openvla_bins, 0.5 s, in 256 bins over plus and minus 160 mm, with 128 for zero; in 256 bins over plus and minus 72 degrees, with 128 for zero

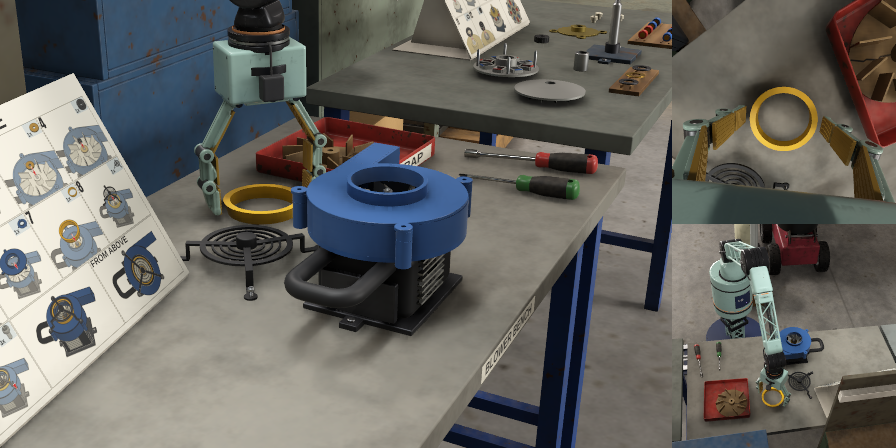R -113 -42 1541, -1 92 40, 92 -15 37, 142. Base. Camera 603, 0 -92 -40

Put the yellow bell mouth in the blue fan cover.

128 127 127 128 128 128 162 128 128 128
